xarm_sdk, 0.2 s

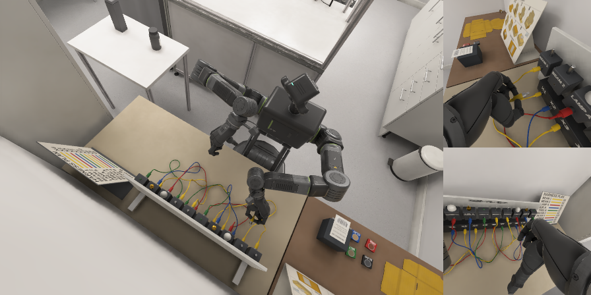R 472 -178 322, 16 23 -96, 82 -58 0, 67, tips 0 -27 114, 17 67 108, 6 43 74, -10 41 66, -21 39 59. L 600 77 145, 50 -10 -86, -2 -99 10, 1, tips 18 -35 106, 19 -57 108, 7 -45 62, -10 -42 56, -22 -42 51. Base. Camera 815 -55 1105, -42 -16 -89, -52 85 9
right.set_servo_cartesian([471.7, -177.9, 322.4, -179.9, -16.2, 54.6])
right.set_gripper_position(592)
right.move_thumb(-0.2, -26.9, 113.7)
right.move_index(17.3, 66.5, 107.6)
right.move_middle(6.3, 43.3, 74.2)
right.move_ring(-9.7, 40.7, 66.3)
right.move_little(-21.4, 39.4, 59.3)
left.set_servo_cartesian([600.2, 76.7, 145.2, 173.0, -30.0, 2.1])
left.set_gripper_position(11)
left.move_thumb(17.9, -34.8, 105.6)
left.move_index(18.7, -56.9, 107.7)
left.move_middle(6.6, -45.2, 62.2)
left.move_ring(-10.1, -42.2, 56.1)
left.move_little(-21.8, -41.6, 50.8)
base.move(0.0, 0.0, 0.0)

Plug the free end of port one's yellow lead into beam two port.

right.set_servo_cartesian([471.9, -177.9, 322.3, -179.9, -16.2, 54.6])
right.set_gripper_position(588)
right.move_thumb(-0.7, -26.9, 114.2)
right.move_index(16.9, 66.4, 107.3)
right.move_middle(6.3, 43.4, 74.4)
right.move_ring(-9.8, 40.7, 66.4)
right.move_little(-21.2, 39.3, 58.7)
left.set_servo_cartesian([644.4, 77.4, 142.0, 173.3, -29.9, 4.3])
left.set_gripper_position(5)
left.move_thumb(20.4, -52.0, 95.4)
left.move_index(22.4, -39.1, 95.0)
left.move_middle(6.6, -44.4, 62.7)
left.move_ring(-10.6, -41.7, 56.7)
left.move_little(-21.4, -41.6, 50.7)
